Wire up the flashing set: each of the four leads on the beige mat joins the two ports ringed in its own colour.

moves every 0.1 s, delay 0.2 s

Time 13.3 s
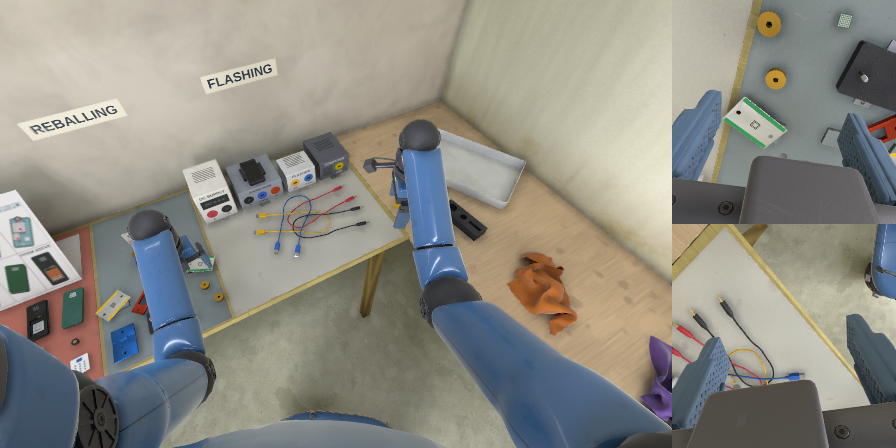C555 R538662376497600503499503400094e547630300 L400695348499600504420502440094e433650274

hold
R503501499500498500500 L501500499500498499500
R509504497501495501494 L501500499501494498491
R518508494502489502500 L503499498502487496500
R529512491503483503487 L506498496504479494483
R538516487505478503500 L508497495505473492500
R544518483506474504493 L508496494504469491487
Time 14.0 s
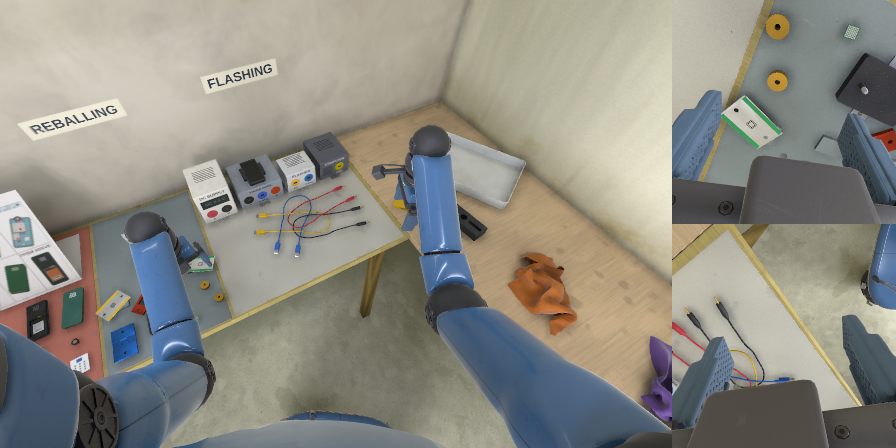C555 R546665374494600505515506401081e552634295 L402695347504600507433508426081e434651272

R546519480507471503500 L509495494504467489500
R545518477509470502493 L509494495504466488491
R543517474511470501500 L508494495503466487500
R542516471512470500492 L509493495502467486492
R540515468513469499500 L509492495501467485500
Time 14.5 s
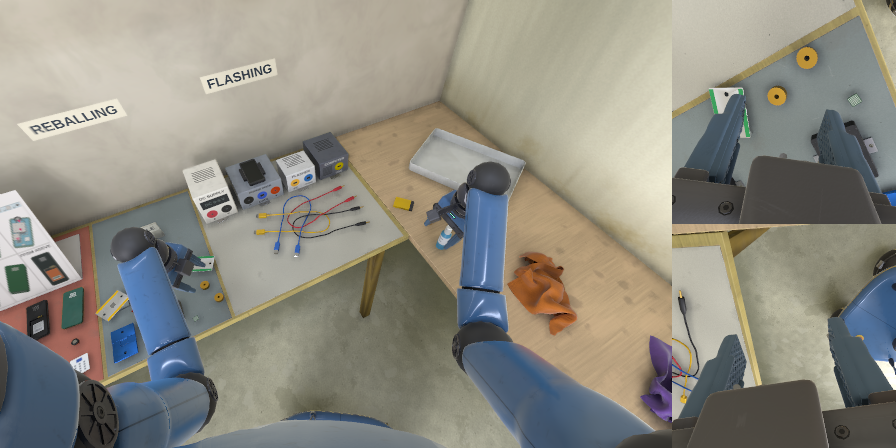C555 R570675362483597515563522426067e563644280 L406692344516596521493523403059e436653264

R538513465515468497491 L509490495501468484491
R535511463517467494500 L509489495500468483500
R532509461518467492492 L510488494499468482494
R528506460519468490500 L509488495499471483500
R524504460519469488494 L508489496500475484500
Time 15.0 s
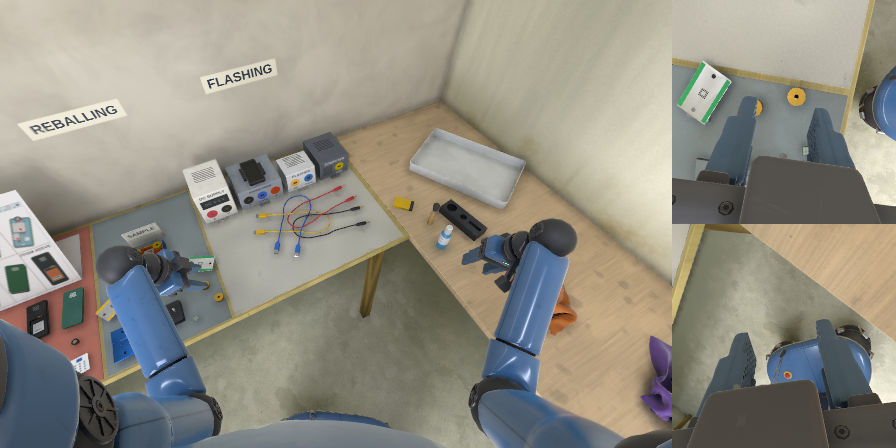C555 R591682343476592531594530484042e565651259 L411687342528589536558515420036e439654257

R519502463518473487500 L506492497500482487500
R515500467517477488500 L503494499500488492500
R510499476513482490500 L501497500500493496500
R506500485508489493500 L501499500500498498497
R503500493504494496500
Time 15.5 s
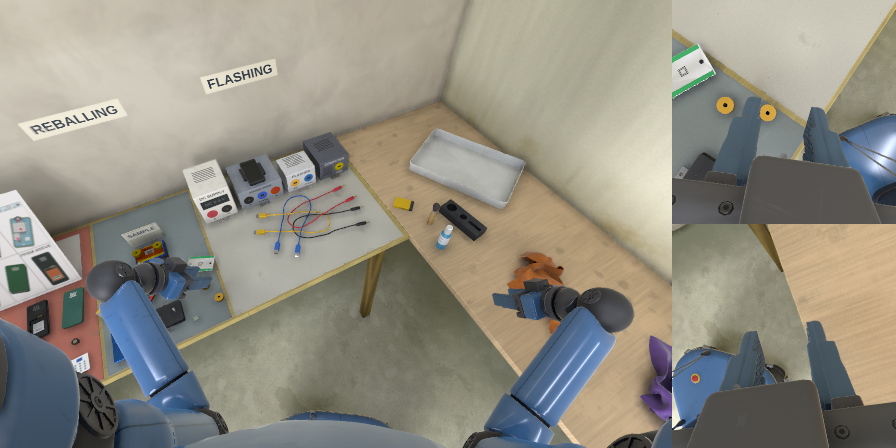C555 R601683324476584549593505536036e558655243 L414683341532583546581501442036e442655252

R501500498502498498497
hold
hold
hold
hold
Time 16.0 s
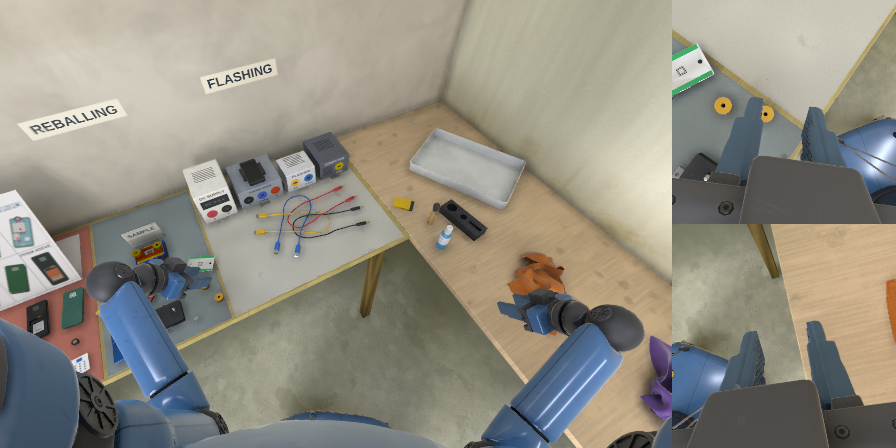C555 R601683322477583552591500541036e556655240 L414683340533583546581500442033e442655252

hold
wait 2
B502499502
B506498506
B511496510
B515494513
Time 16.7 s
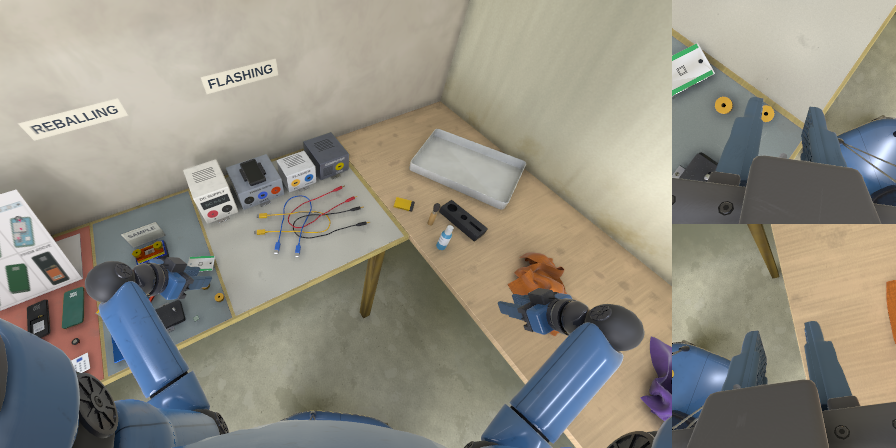C555 R601683322477583551591500541033e557655241 L414683341533583546581500442033e442655253

B519493517
B522492520
B525491523
B528490526
B531489529
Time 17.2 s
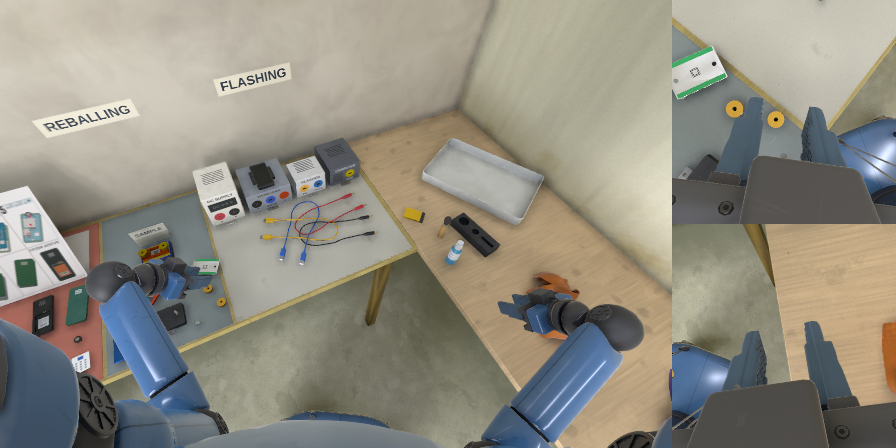C555 R601683322477583551591500541033e556655241 L414683340533583546581500442033e442655252

B534488531
B536487533
B538487535
B539486536
B541486537
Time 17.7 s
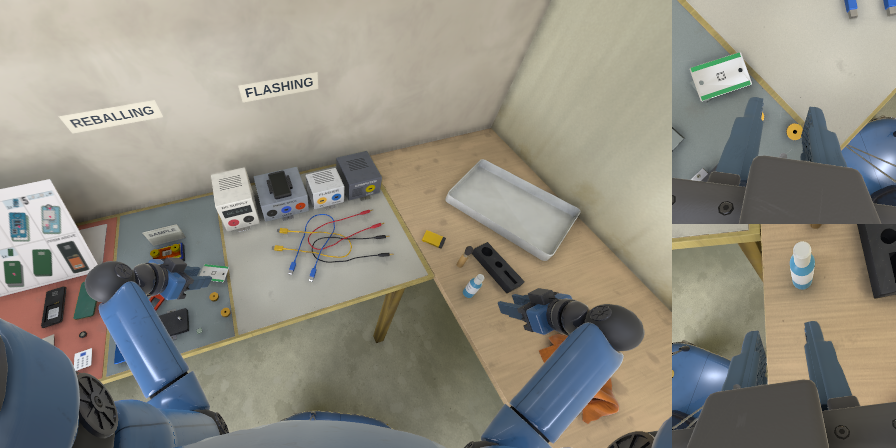C555 R601683322477583551591500541033e556655241 L414683340533583546581500442033e442655252

B541486538
B541486538
B541486538
B540486537
B539486536
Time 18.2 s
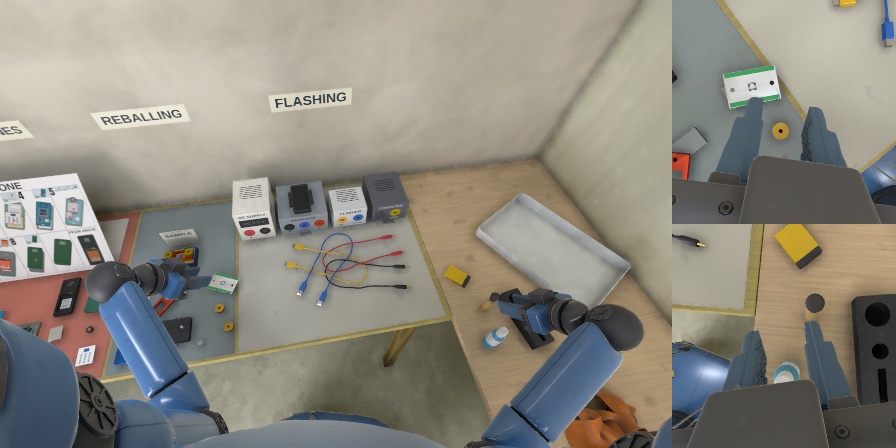C555 R601683322477583551591500541033e556655238 L414683340533583546581500442033e441655251

B538487534
B536487533
B533488531
B531489529
B528490526
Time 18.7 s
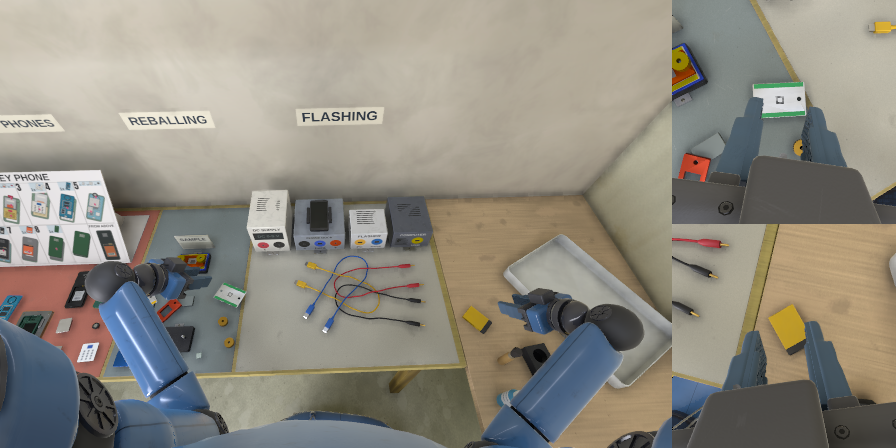C555 R601683321477583551591500541033e556655240 L414683340533583545581500442033e442655252

B525491523
B521492520
B518493516
B514495513
B510496509
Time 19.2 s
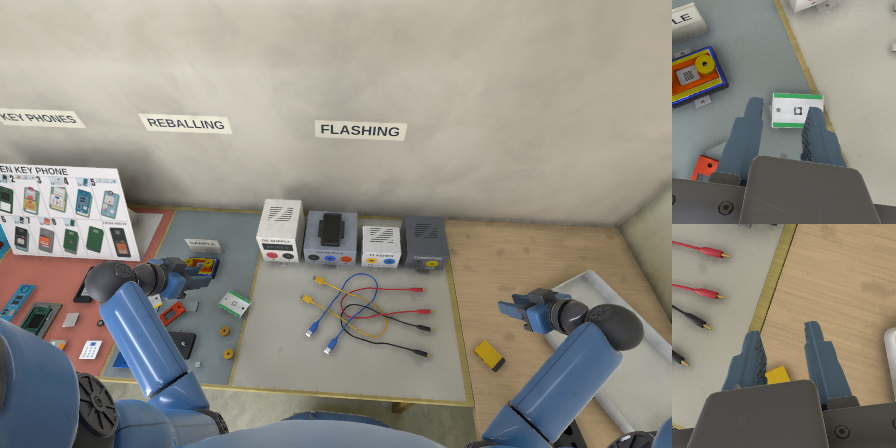C555 R601683321477583551591500541033e556655239 L414683340533583545581500442033e441655251

B506498506
hold
hold
hold
hold
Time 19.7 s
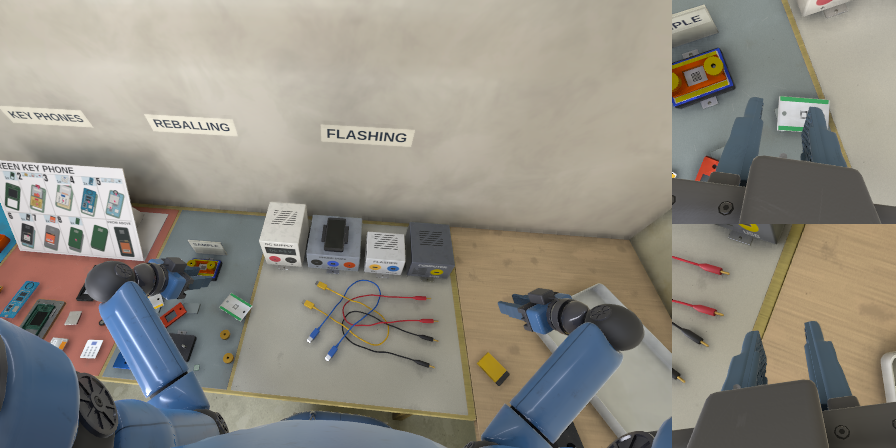C555 R601683321477583551591500541033e556655240 L414683340533583545581500442033e442655252

hold
hold
R493502500500496500500
R484503499500492500500
R471506497500486500500
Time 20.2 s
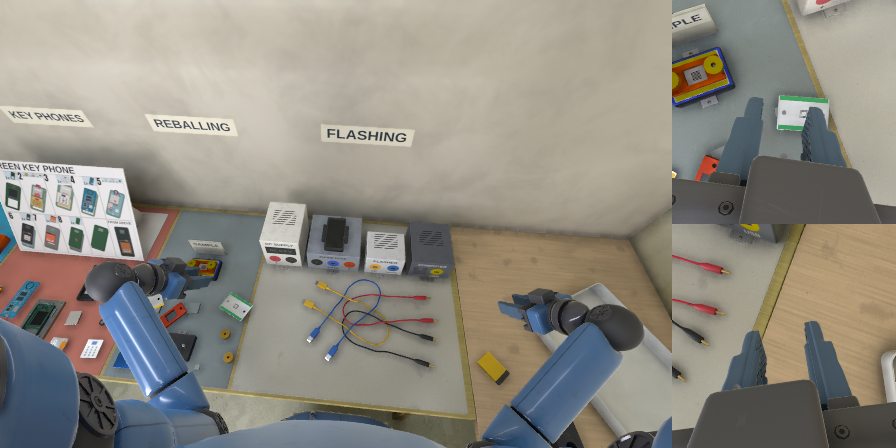C555 R600683321476583551590500543033e556655240 L414683340533583546581500442033e442655252

R459509496500479500500
R449511496499473500500
R443512496499470500500
R441514495500468500500
R441514494500468500500
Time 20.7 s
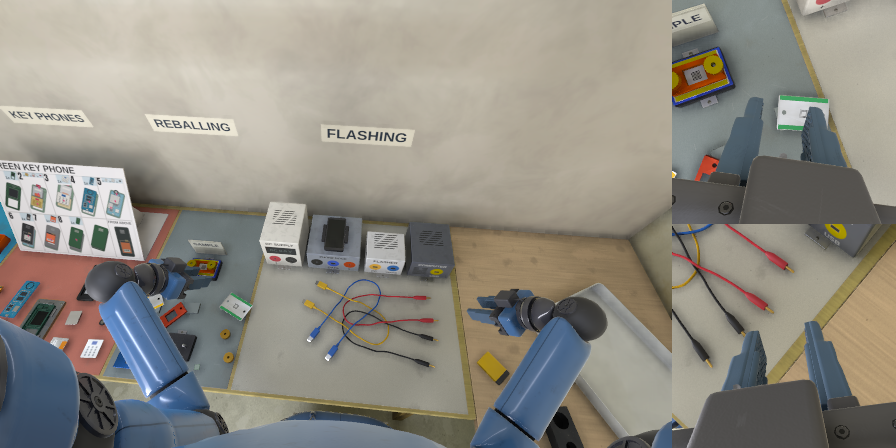C555 R580688320460583538569500572033e553655238 L414683340533583546581500442033e442655252

R441513493500469500500
R442513493500468500500
R443513494500468500500
R443513495500469500500
R443513494500469500500
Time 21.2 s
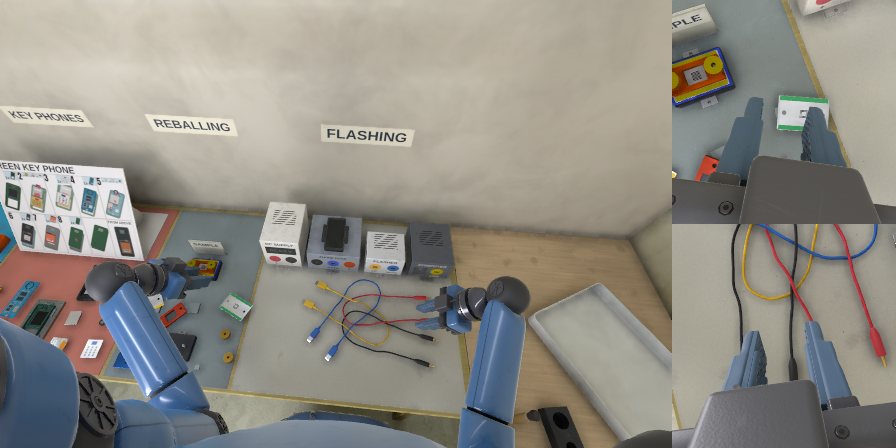C555 R547696317446584508515500599033e552655237 L414683340533583546581500442033e442655252

R444513494500468500500
R445513494500468500500
R447514494500469500500
R453516494500470500500
R460518493500473500500
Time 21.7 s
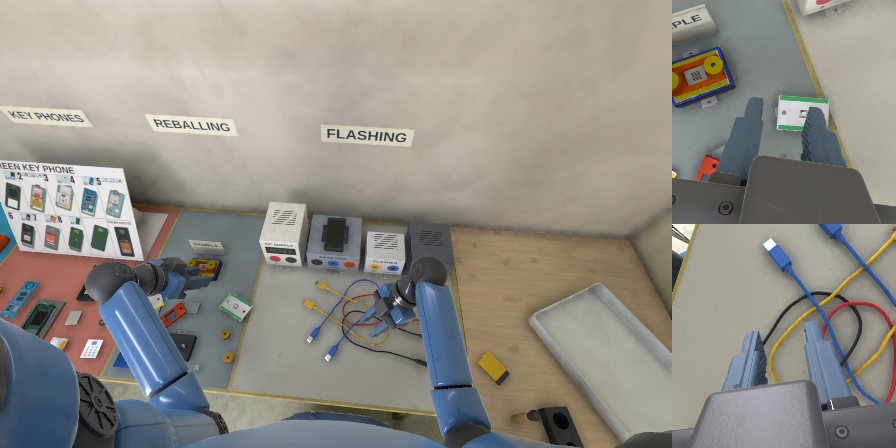C555 R513704313454584473450500587033e551654250 L414683340533583546581500442033e442655252

R472519491500477501500
R483519491501482501500
R491515493501488500500
R496510496500494500500
R499505498500498500500
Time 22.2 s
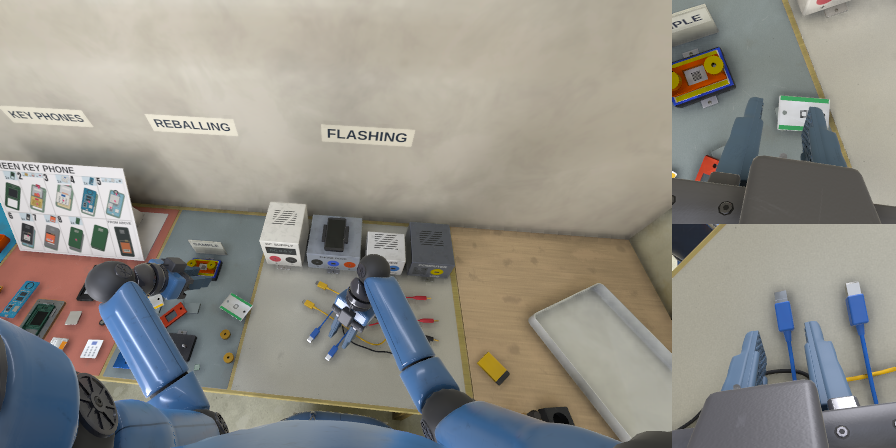C555 R500714309467584457421500561033e546652259 L414683340533583546581500442033e442655252

hold
hold
R498502498500501500500
R496505496500502500500
R495509493500503500500
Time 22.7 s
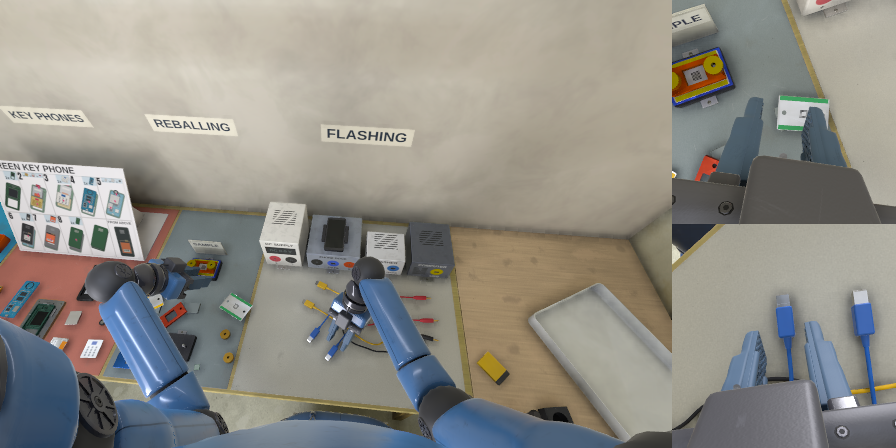C555 R499716308469584456419500559033e544652260 L414683340533583546581500442033e442655252

R494512492500503500500
R496512494500502500500
R498510498
R499507499
R499505500501501500467
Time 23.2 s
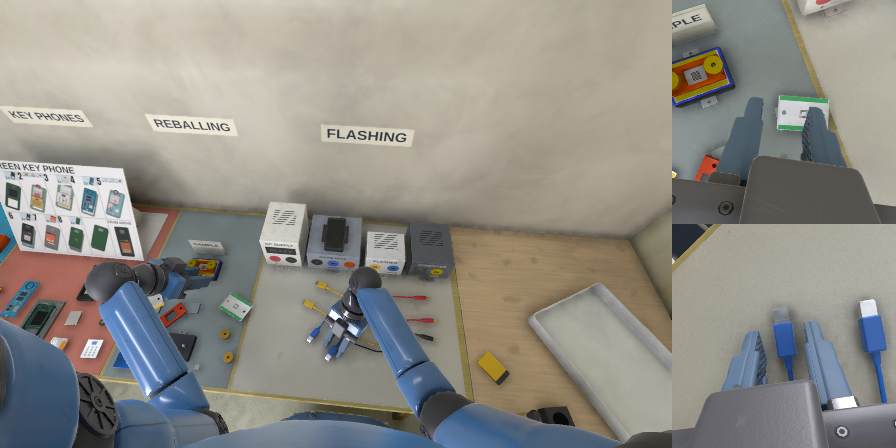C555 R496721305467584458422501562033e544652258 L414683340533583546581500442033e442655252

hold
R501501500500500500500
hold
R500501500
hold
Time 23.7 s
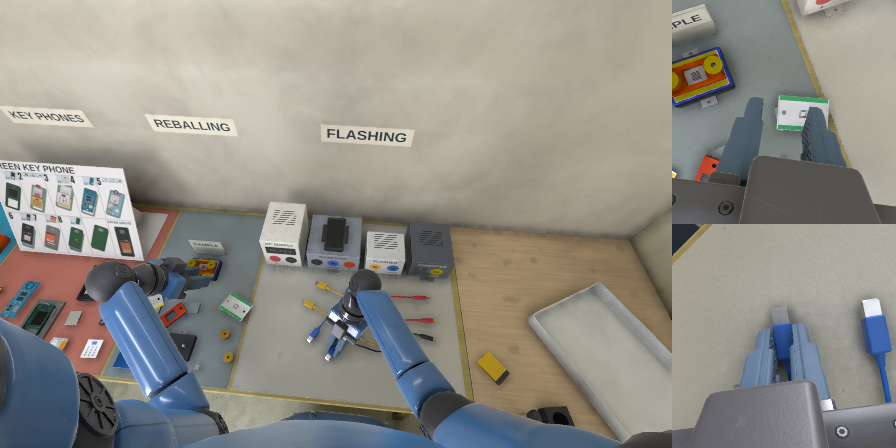C555 R496723305467584458422500562014e544652258 L414683340533583546581500442033e442655253

hold
R500497500
R501493501
R501487504500504500500
R500482507500508500500
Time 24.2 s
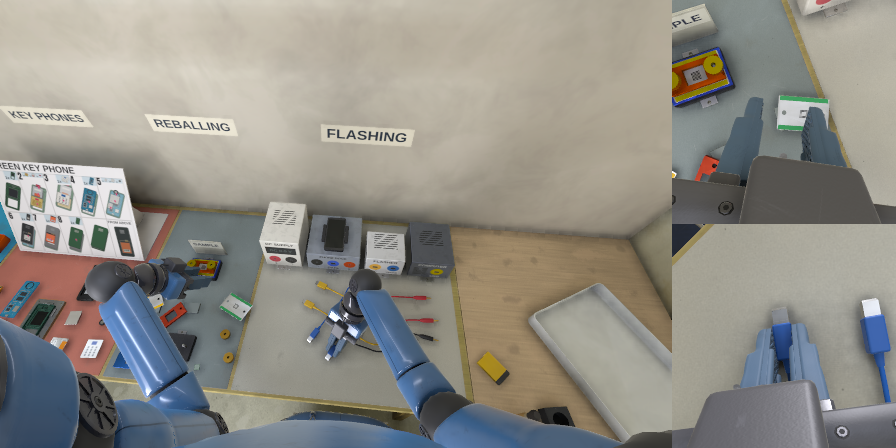C555 R496722305467584458422500562014e544652258 L414683340533583546581500442033e442655252

R499481510500515501500
R498482513499523501500
R496485516499530501500
R495486519500534501500
R496488520500535501500
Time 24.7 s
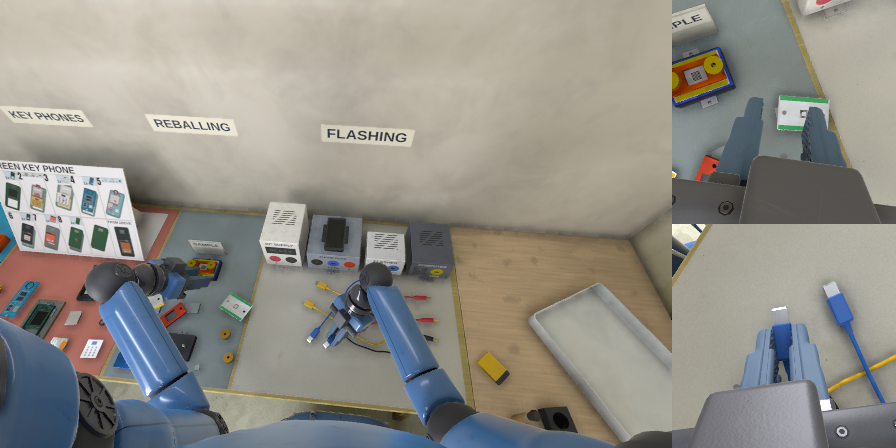C555 R496713311455584469443500582014e547653254 L414683340533583546581500442033e442655252

R496489520500535501500
R496491521500535501500
R497494522500535501500
R498497523500535501500
R499498524500535501500
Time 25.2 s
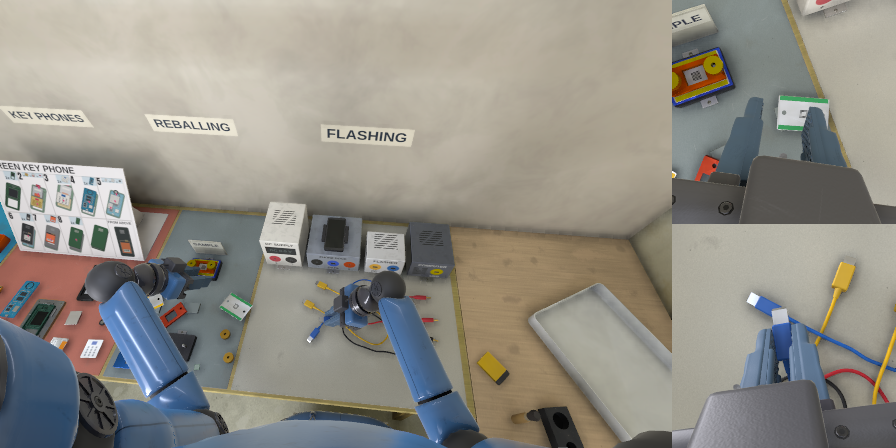C555 R493707322445583504507500600014e550655245 L414683340533583546581500442033e442655252

R499498524501535501500
R500499523501535500500
R500500522501535500500
R501499523501535501500
R502499522500535501500
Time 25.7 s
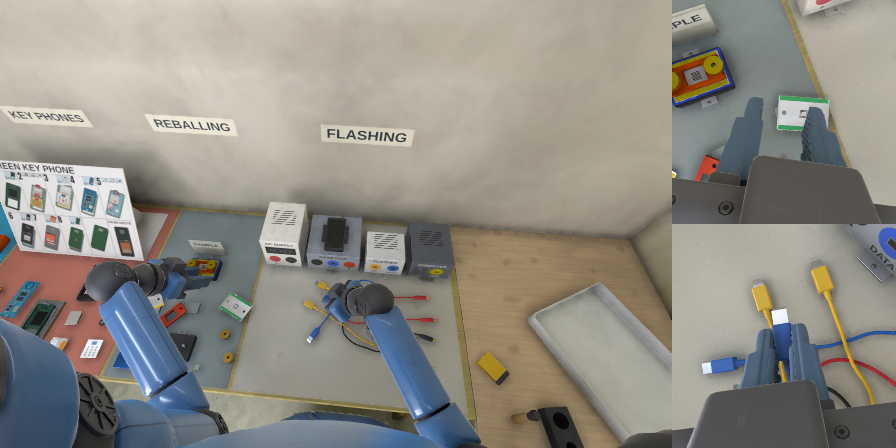C555 R493706337461582542573499569014e551655240 L414683340533583546581500442033e442655252

R502499522500535501500
R502500522501534500500
R502500522501531500500
R503500521501526501500
R503501519501520501500
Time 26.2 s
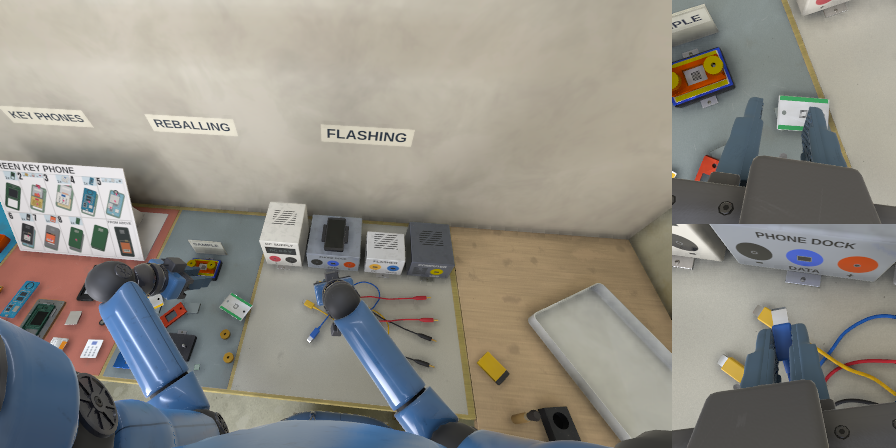C555 R494706349493581558599500512014e544654250 L414683340533583546581500442033e442655252

R503501514500512500500
R502501509500506500500
R501500505
R501500501500501500500
hold
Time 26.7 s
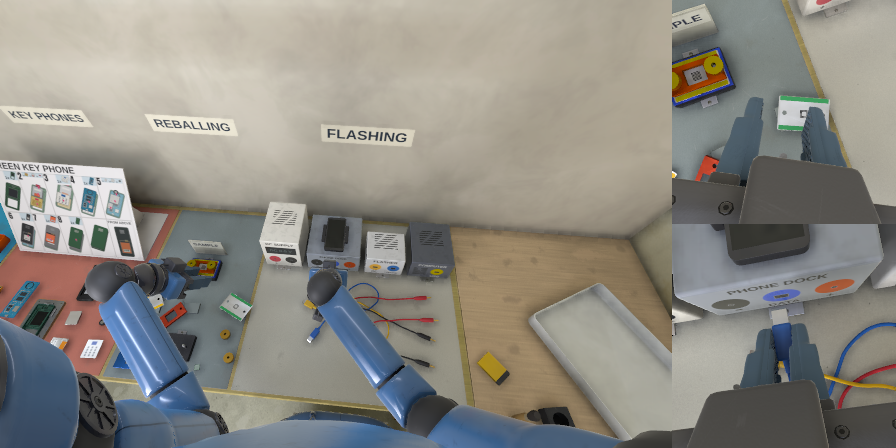C555 R495707356506581559600500490014e539652257 L414683340533583546581500442033e442655252

hold
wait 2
R500505501
R500510502
R500515503499501500500
R500517504
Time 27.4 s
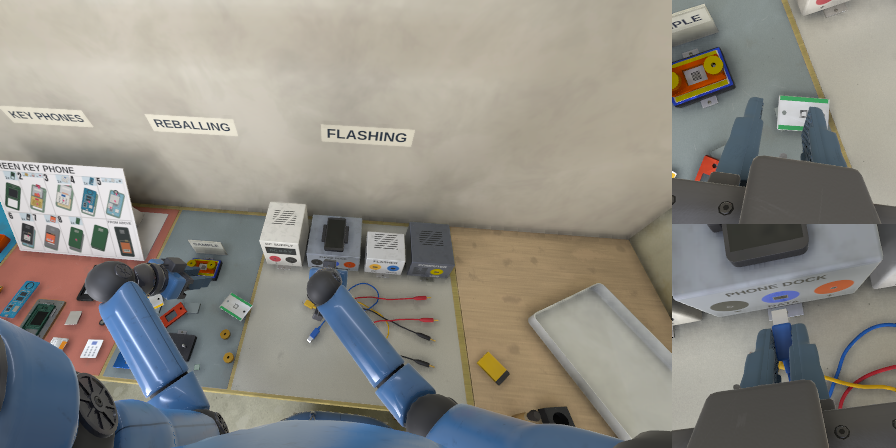C555 R495708356506581559599500490014e538651258 L414683340533583546581500442033e442655252

R501512505
R501506506
R500501507
R501500507
R501500508
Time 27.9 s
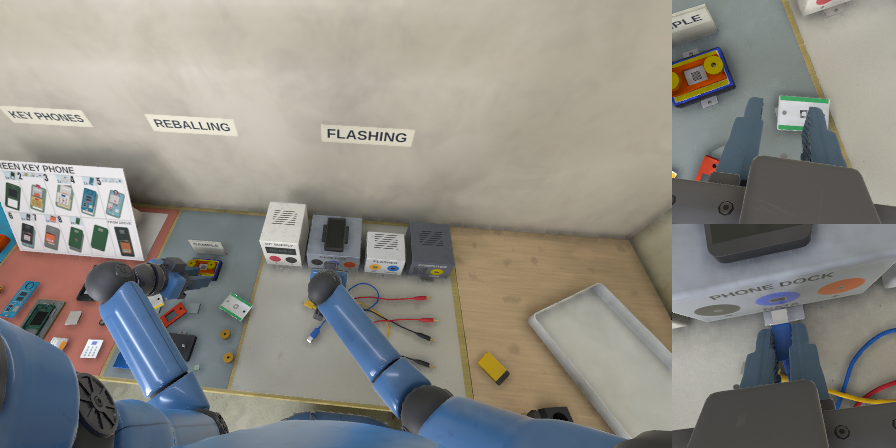C555 R496715359506581558599500489014e536650261 L414683340533583546581500442033e442655252

R501500509
R501499510
R501499512501500500500
R501500513502500500500
R501499512503500500500
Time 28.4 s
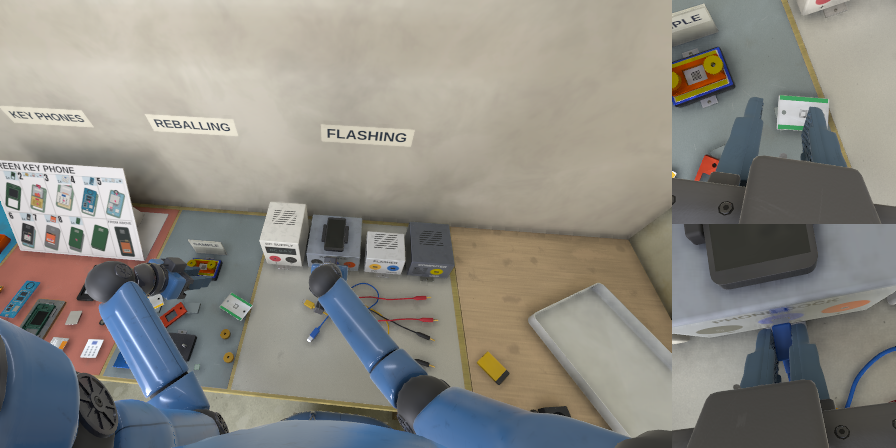C555 R496715364506582558599500489014e535649265 L414683341533583546581500442033e442655253

hold
hold
hold
R501499517503500500500
R501499520504500500500
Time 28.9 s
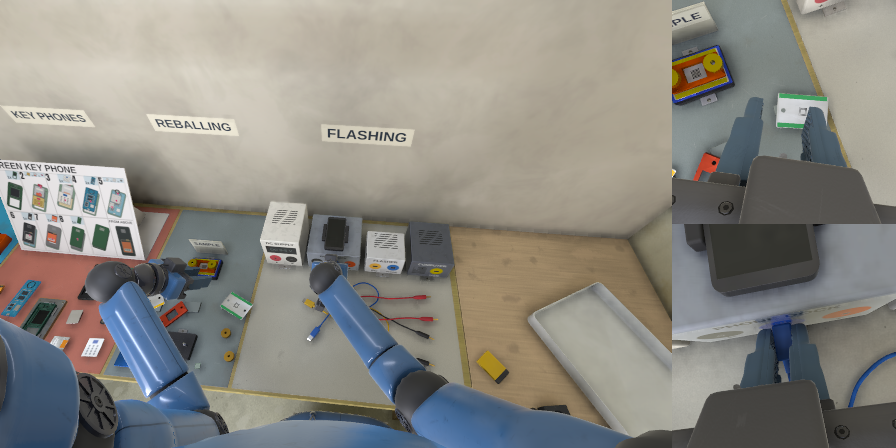C555 R496715365507581558599500489014e535649267 L414682341533583546581500442033e442655254

R501499517
R501499512503500500500
R500499505501500500500
R500500499
R500500498501500501500
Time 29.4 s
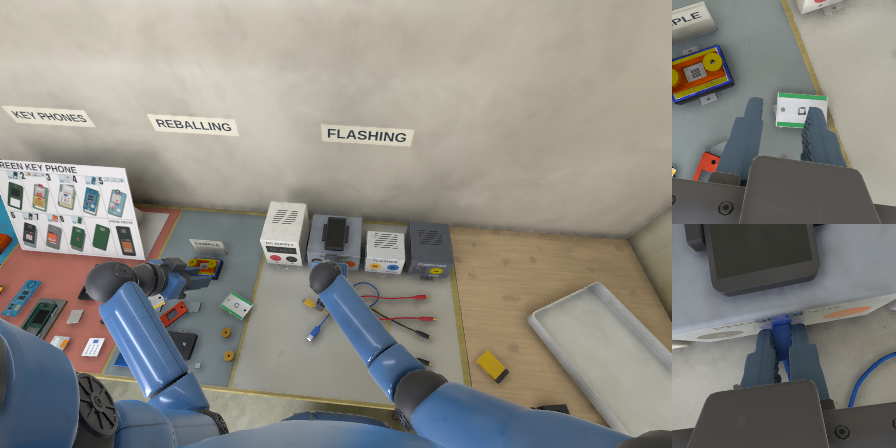C554 R496715366507581558599499489014e535649267 L414682341533583546581500442033e442655254

hold
hold
hold
R500500499500500499512
hold
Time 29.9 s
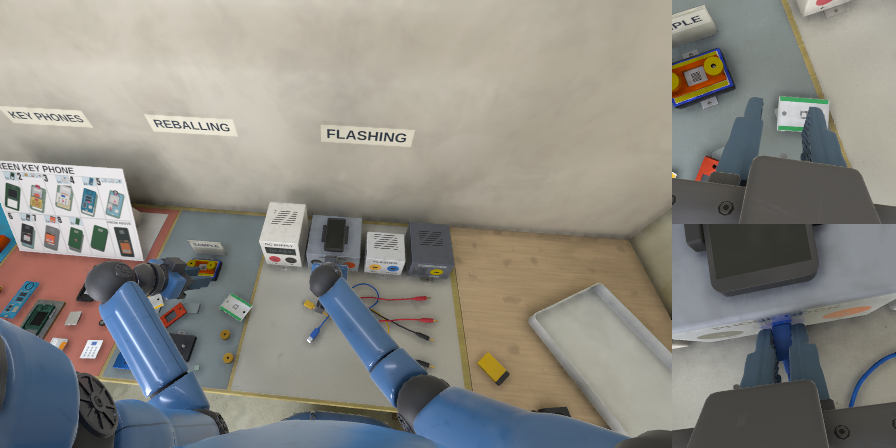C555 R496715364506581558599500489014e535649264 L414683340533583546581500442033e442655252

hold
hold
R499498499
R499496498
R500493496
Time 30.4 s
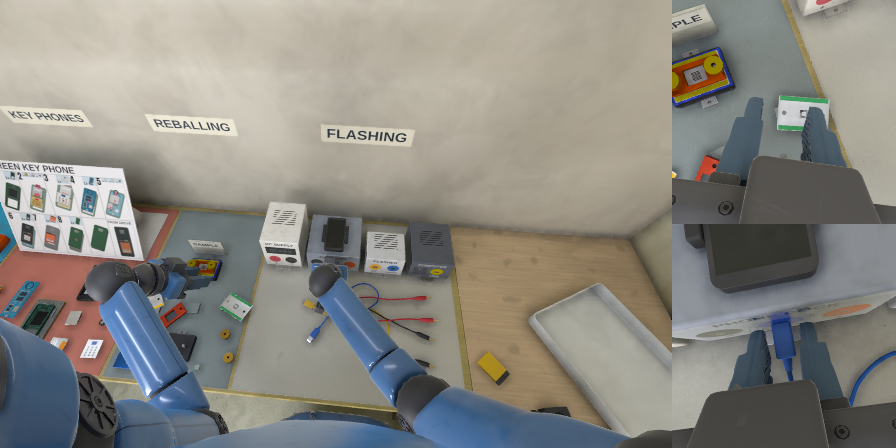C555 R496715363507581558599500489026e535649264 L414683340533583546581500442033e442655252

R499489492499497500500
R498485489499493500500
R496486486500486500500
R495490484500479500500
R494494483500472501500
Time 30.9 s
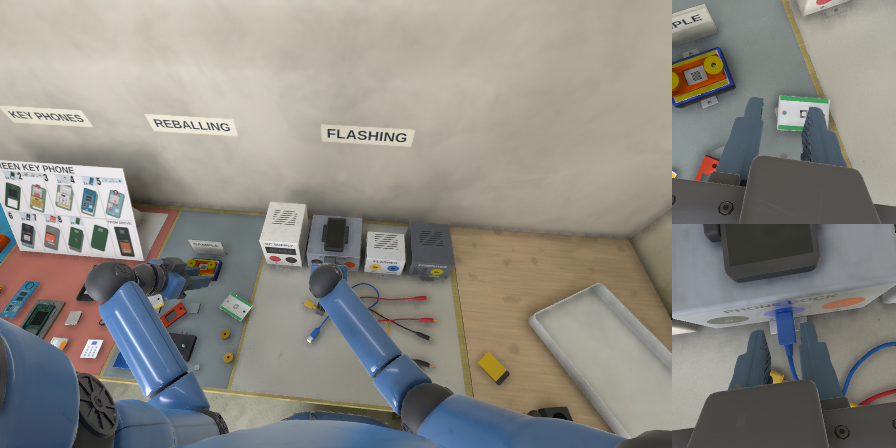C555 R495710360504581558600500495026e537651260 L414683340533583546581500442033e442655252

R494498482500468500503
R494500482500466500500
R493500481500465500500
R493499480500465500500
R494499480500466500500
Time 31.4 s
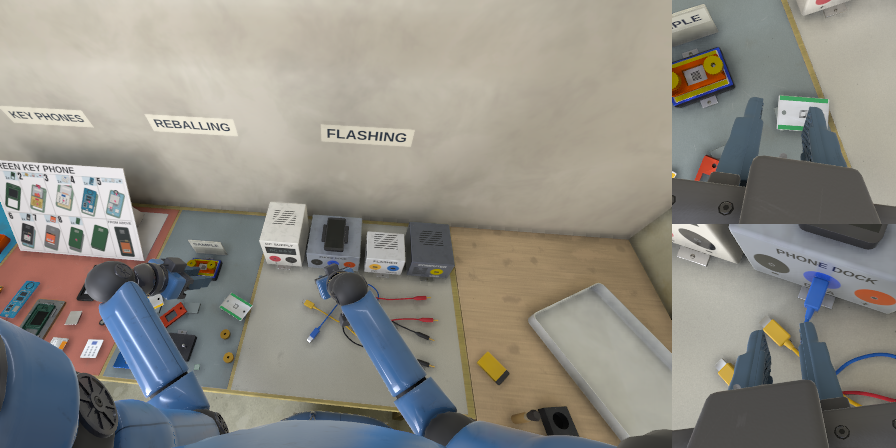C555 R492707350473582551589500546029e546654250 L414683340533583546581500442033e442655252

R495500479500466499500
R495500478500465499500
R495499478499465500500
R496499479499465500503
R497500479500465499500
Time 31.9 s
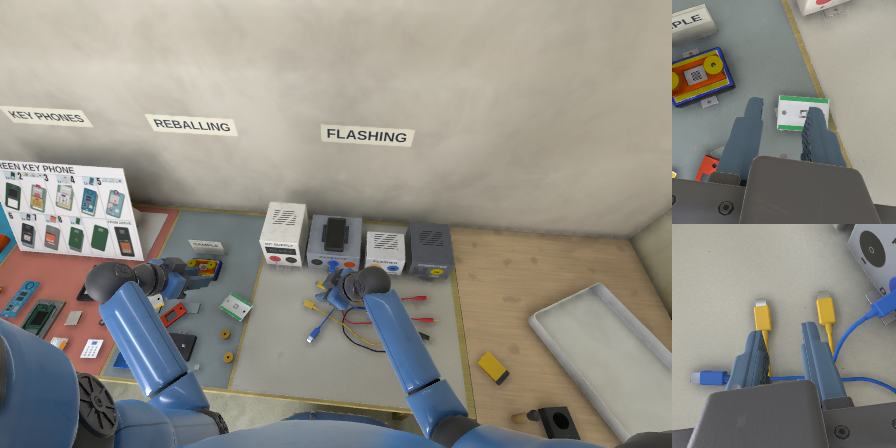C555 R489707339448582524542500591029e548654250 L414683340533583546581500442033e442655252

R497501479500465499500
R498504480500466500500
R499506483500466500500
R498510486500465499500
R498512488500466499500
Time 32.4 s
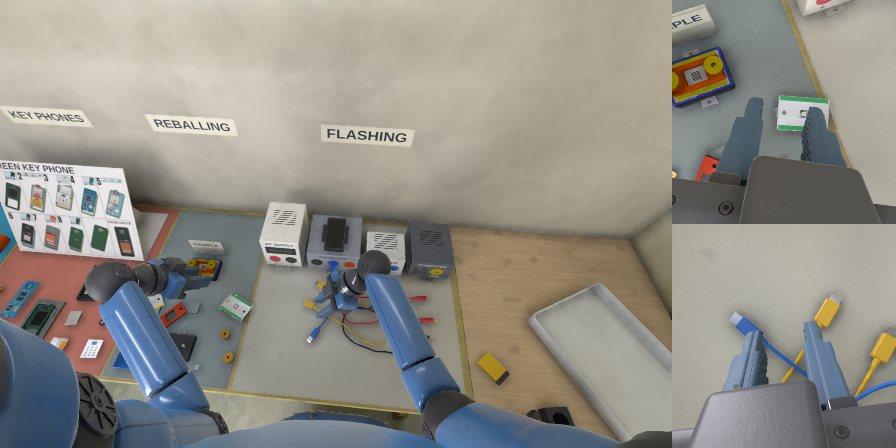C555 R487707327445582487477500597032e545652259 L414683340533583546581500442033e442655252

R499512490500469500500
R500511493500474500500
R500508495501481500500
R500504496501489500500
R500502498500495500500
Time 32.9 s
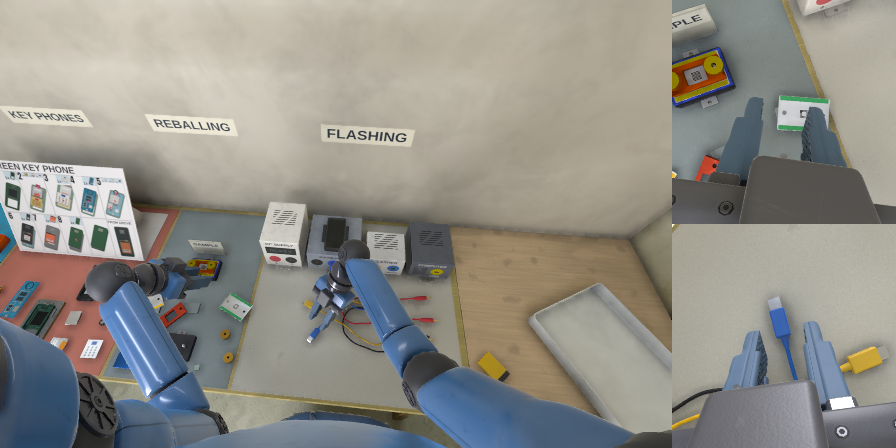C555 R486714320464582456423500564032e537645275 L414683340533583546581500442033e442655252

hold
R500500500
hold
hold
R498503498500501500500
R497506495500502500500
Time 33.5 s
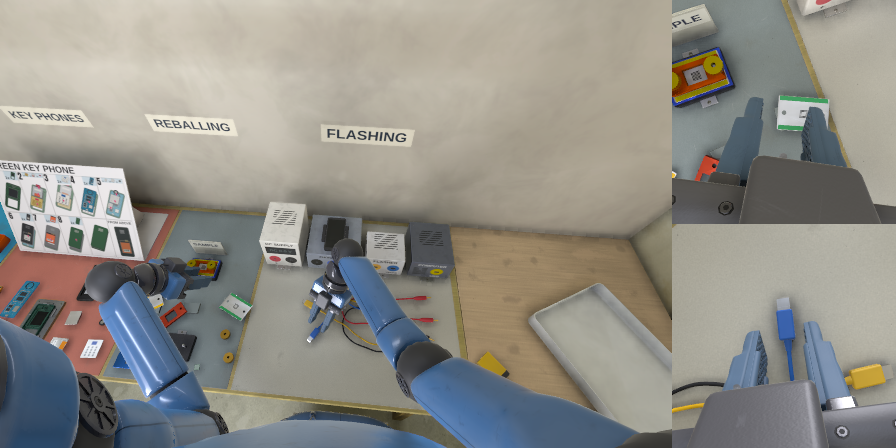C555 R486715320467583454419500558032e536644276 L414683340533583546581500442033e442655252

R496510493500503499500
R495512494501503500500
R496512495
R498510497500501500500
R499507499
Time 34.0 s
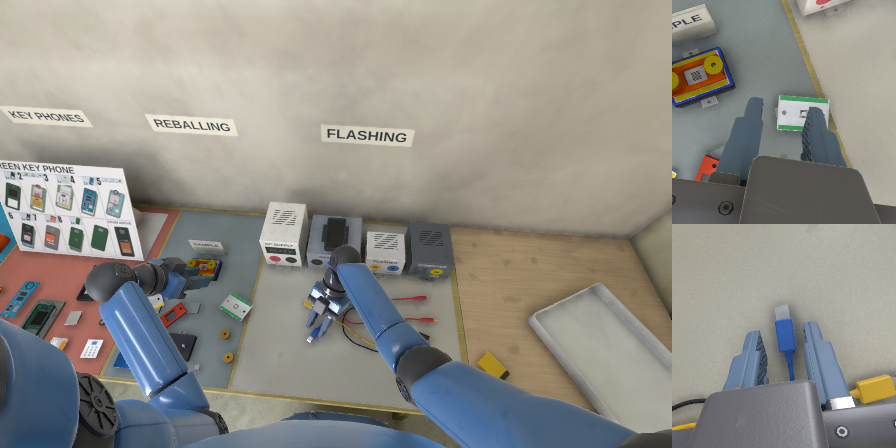C555 R484719317466583456421500561032e536645274 L414683340533583546581500442033e442655252

R499505500500500500468
hold
hold
hold
hold
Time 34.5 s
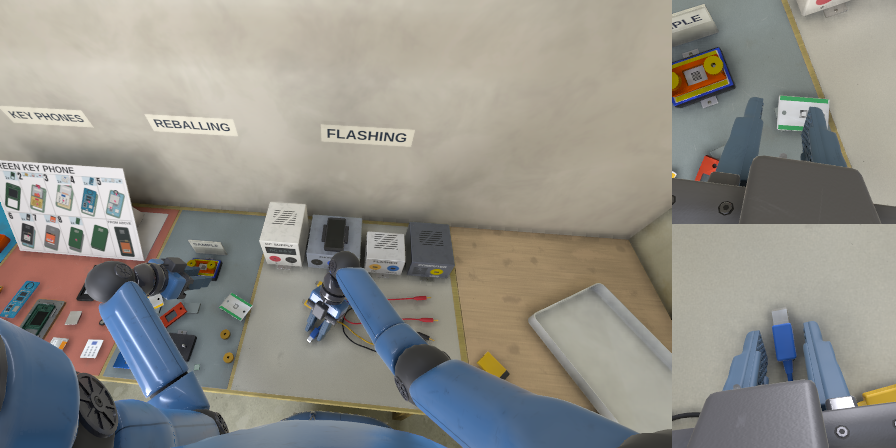C555 R483723317465583456421500562032e535645275 L414683340533583546581500442033e442655252

hold
hold
R501497500
R502492501
R503486503500504500500
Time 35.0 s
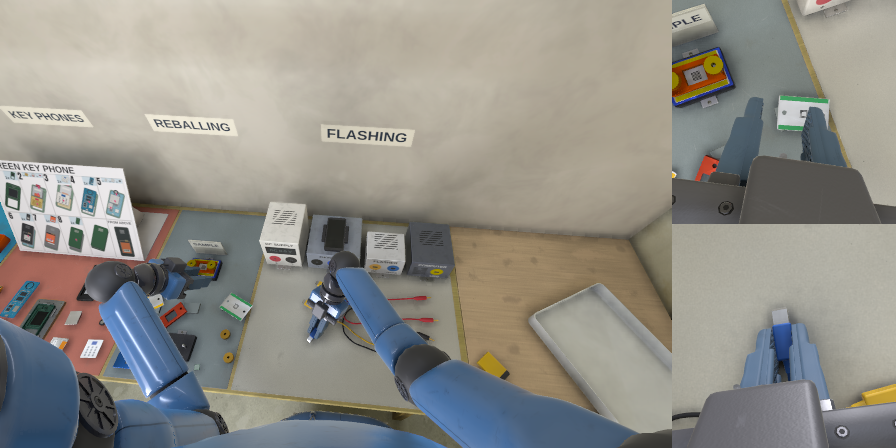C555 R484723317465583456421500562014e535645275 L414683340533583546581500442033e442655252

R505481505500509500500
R509478507500516500500
R513478509499523500500
R517480510499530501500
R519483512500534501500
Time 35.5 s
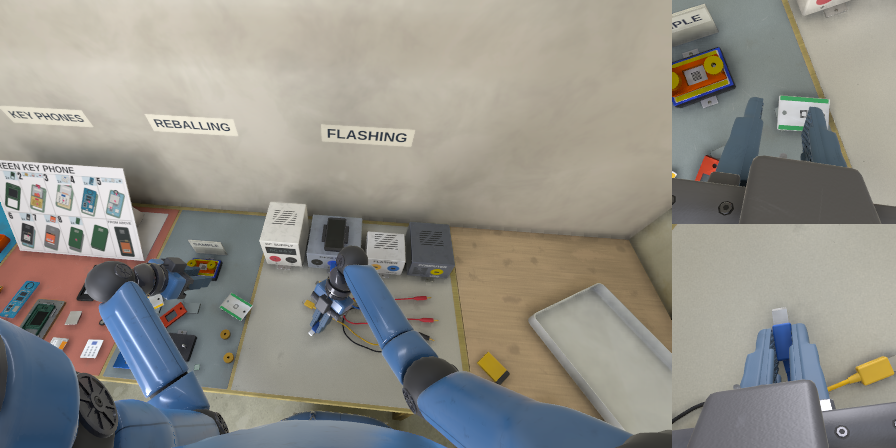C555 R486715319460583462431500572014e540648269 L414683340533583546581500442033e442655252

R521488513500535501500
R523492514500535501500
R525496515500536500500
R526498516500536500500
R527499516501535501500
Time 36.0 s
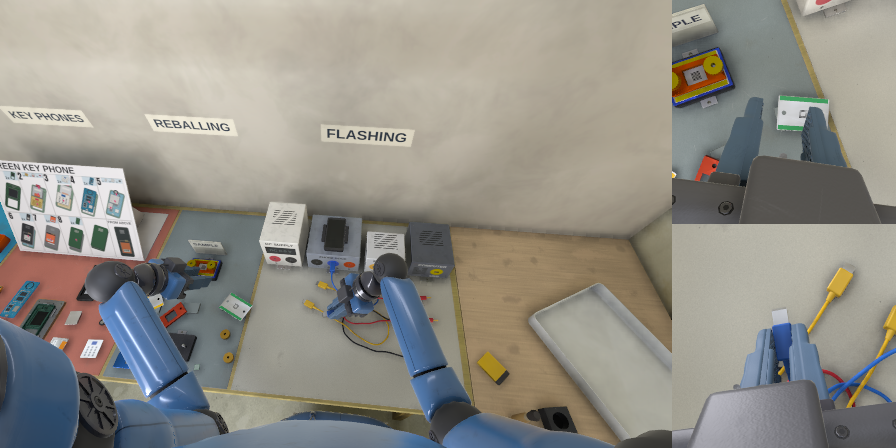C555 R497706326443582493487500599014e549654253 L414683340533583546581500442033e442655252

R529500515501535500500
R529500515500536500500
R529499514500535500500
R531499514501535500500
R531500514501536500500
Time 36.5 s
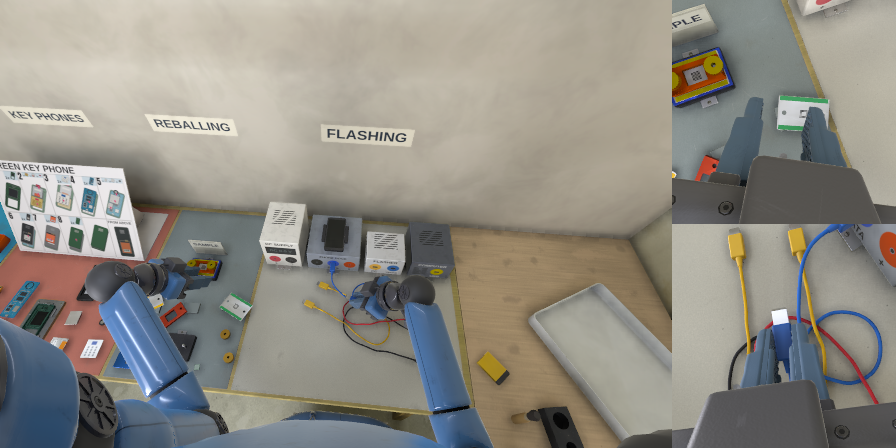C555 R513706335451582531553500585014e553655237 L414683340533583546581500442033e442655252

R531500513501536500500
R531500513500535500500
R530499514500533500500
R527500515501531500500
R521501516501525500500
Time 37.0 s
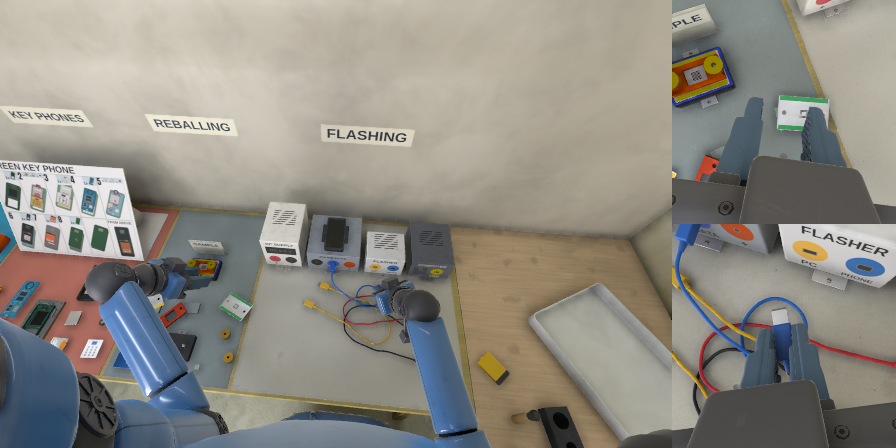C555 R532706343485581556596500527014e554655231 L414683340533583546581500442033e442655252

R514502516500518500500
R508501513500511500500
R504501509500505500500
hold
hold
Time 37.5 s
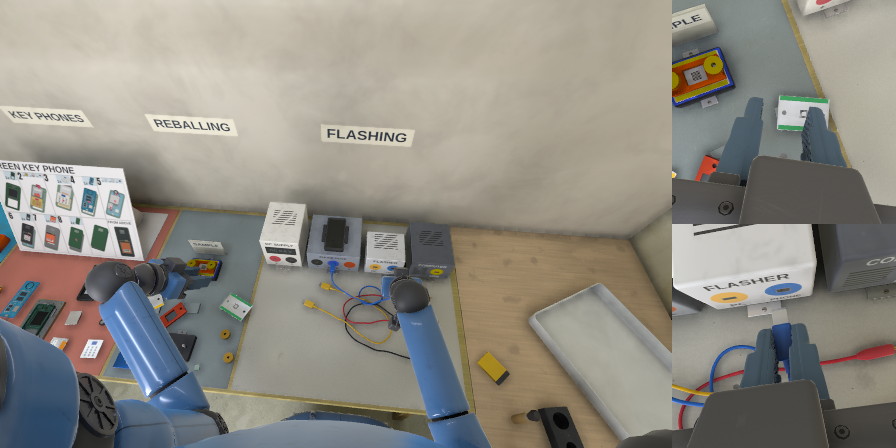C555 R540706350505580559600500492014e553655237 L414683340533583546581500442033e442655252

hold
hold
R500505501500501500500
R500511502
R500515504
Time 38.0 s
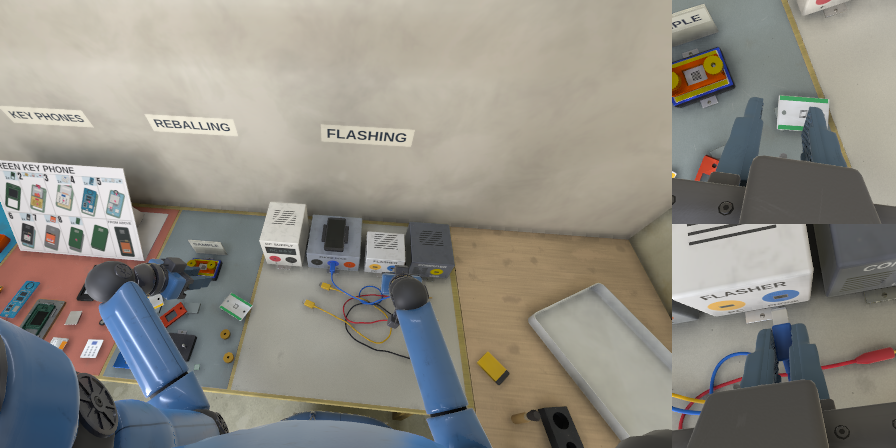C555 R541707351506580559600500490014e552655239 L414683340533583546581500442033e442655252

R500517505500501500500
R501513506
R501506506
R501502507
R500500507
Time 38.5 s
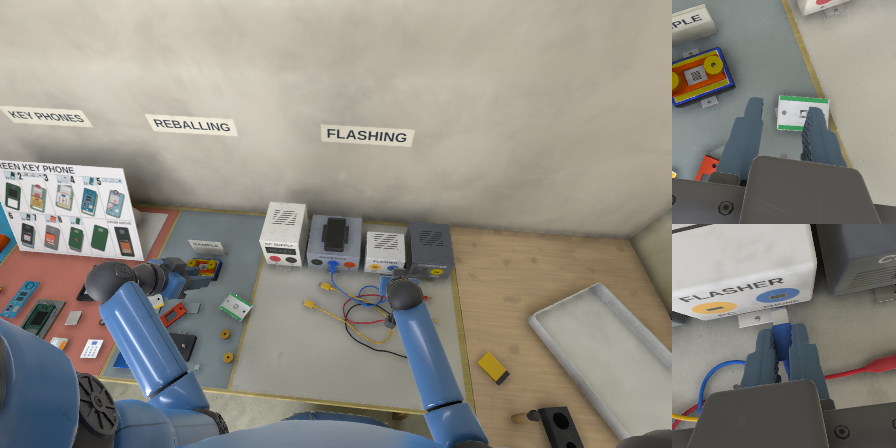C555 R541714353507581559599500489014e552655241 L414683340533583546581500442033e442655252

R500499508
R501500509
R501499511501500500500
R501499513
R501499513502500500500
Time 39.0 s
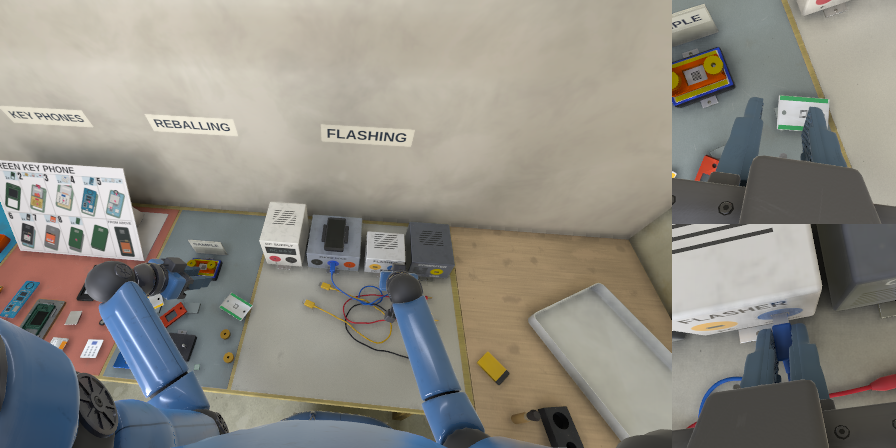C555 R541715358507581559599500489014e551655246 L414683340533583546581500442033e442655252

R501499514503500500500
R501499512
hold
hold
R501499517504500500500
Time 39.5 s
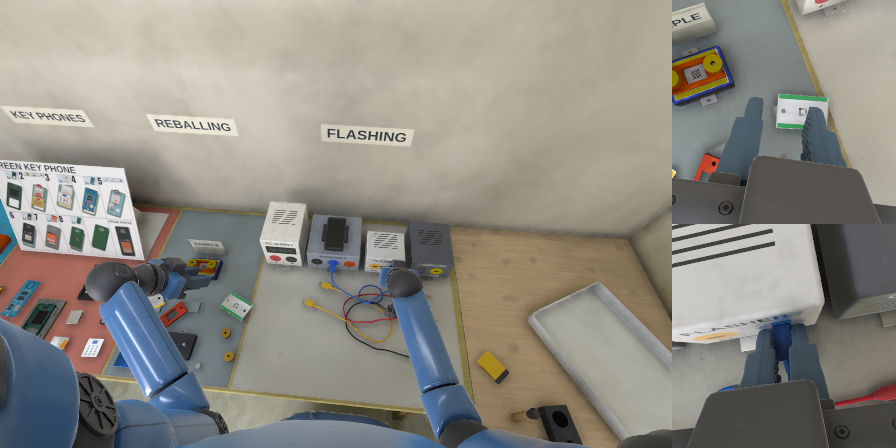C555 R542715361507581559599500489014e551654250 L414682341533583546581500442033e442655254

R502499520
R502499517
R501499512503500500500
R500499505502500500500
R500499499501500500500
